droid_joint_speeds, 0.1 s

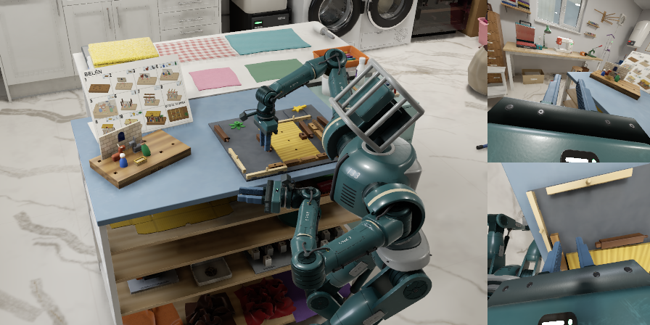R joints 12 122 -10 125 -62 76 9, 309 -388 97, 0 -1 -100, 27 -96 1, 28. L joints 83 28 -92 137 -8 -94 -92, 455 13 178, 97 -26 1, -26 -97 -1, 30. Torso joints 313. Base. Camera 659 1403 1225, -12 -82 -55, -99 15 0

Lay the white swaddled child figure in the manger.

[-0.05, -0.01, 0.03, -0.03, 0.00, 0.00, -0.01, 0.74, 0.00, 0.00, 0.00, -0.03, 0.01, 0.02, 0.00, 0.72, 0.000, -0.317, -0.034, -0.01]
